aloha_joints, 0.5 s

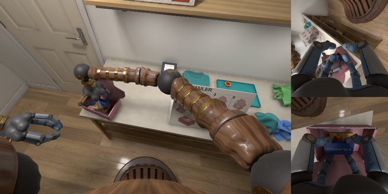R joints -14 63 -81 72 61 -89 62, 544 304 915, 0 0 -100, 93 38 0, 68, tips 0 -45 178, 43 -1 178, -1 43 177, -42 1 178. L joints 107 103 -130 120 142 -55 -71, 305 441 1035, 3 -74 -67, -72 44 -53, 39, tips 0 29 179, 29 0 179, 0 -29 179, -29 0 179. Torso joints 449. Base. Head 0 58. Camera 104 6 1679, 53 0 -85, 0 -100 0
[1.866, 1.794, -2.264, 2.103, 2.484, -0.953, -1.239, 0.20, 0.000, 0.029, 0.179, 0.029, 0.000, 0.179, 0.000, -0.029, 0.179, -0.029, 0.000, 0.179, -0.241, 1.094, -1.419, 1.251, 1.072, -1.552, 1.074, 0.35, 0.000, -0.045, 0.178, 0.043, -0.001, 0.178, -0.001, 0.043, 0.177, -0.042, 0.001, 0.178, 0.449, 0.000, 0.000, 0.000, -0.001, 1.011]

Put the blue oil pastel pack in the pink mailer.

[1.866, 1.793, -2.265, 2.102, 2.483, -0.953, -1.240, 0.20, 0.000, 0.029, 0.179, 0.029, 0.000, 0.179, 0.000, -0.030, 0.179, -0.029, 0.000, 0.179, -0.260, 1.066, -1.445, 1.170, 1.055, -1.477, 1.036, 0.27, 0.000, -0.037, 0.175, 0.033, 0.007, 0.174, 0.006, 0.034, 0.174, -0.032, -0.007, 0.174, 0.449, 0.000, 0.000, 0.000, 0.000, 1.012]
